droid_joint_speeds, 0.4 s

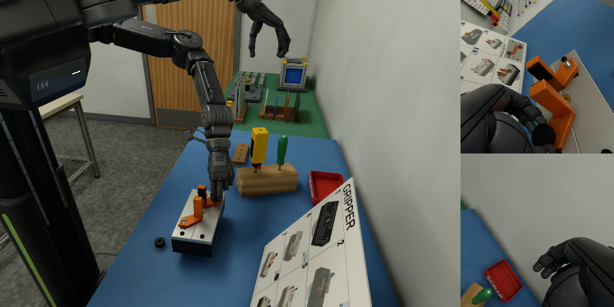R joints 106 -10 -89 49 77 -71 45, 623 141 441, 2 -1 -100, 96 29 1, 58, tips 12 4 105, 18 74 106, 3 75 106, -11 75 102, -23 77 91. L joints 78 16 -109 76 94 -30 -17, 529 -46 111, 0 1 -100, -30 95 1, 20, tips 14 -25 104, 20 -59 105, 5 -58 104, -8 -34 48, -18 -34 44. Torso joints 875. Base. Camera 646 -590 570, -13 85 -51, 99 16 3

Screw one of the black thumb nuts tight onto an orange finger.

[0.00, 0.01, 0.00, 0.01, 0.00, 0.00, 0.01, 0.27, 0.000, 0.000, 0.000, 0.000, 0.000, 0.000, 0.000, 0.000, 0.000, 0.000, 0.000, 0.000, 0.000, 0.000, 0.000, 0.21, 0.03, -0.35, 0.39, -1.29, 0.31, 2.16, 0.71, -0.002, 0.037, 0.010, 0.001, -0.025, 0.004, 0.000, -0.017, 0.003, 0.000, 0.003, 0.003, 0.000, 0.003, 0.003, 0.000, 0.000, 0.000, 0.000]
